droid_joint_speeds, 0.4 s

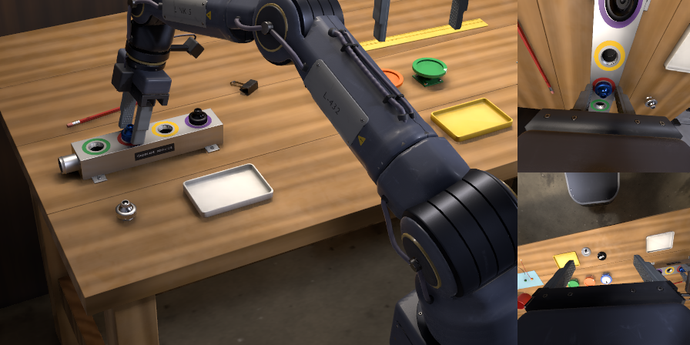R joints -35 40 13 71 -22 85 50, 441 67 290, 0 0 -100, 0 100 0, 110. L joints 7 69 -36 34 0 72 82, 642 453 57, -5 25 -97, -98 -18 0, 42. Torso joints 523. Camera -518 657 876, 74 -27 -61, -33 -94 2

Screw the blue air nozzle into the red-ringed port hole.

[0.00, 0.00, 0.00, 0.00, 0.00, 0.00, 0.00, 0.00, 0.03, 0.05, -0.01, -0.12, 0.02, 0.10, 0.13, 0.62, 0.000]
